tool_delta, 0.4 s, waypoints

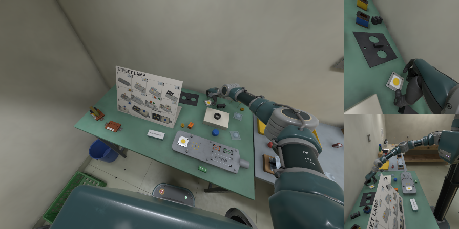R 272 629 562, 1 100 2, -27 -1 96, 35, tips 15 13 111, 15 82 112, 6 44 74, -10 40 66, -21 39 59. Base. Camera 1511, 0 82 57, 100 0 0

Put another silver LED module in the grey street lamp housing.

R504498533500500501501t500500500i500500500m500500500r500500500l500499500 B500500500
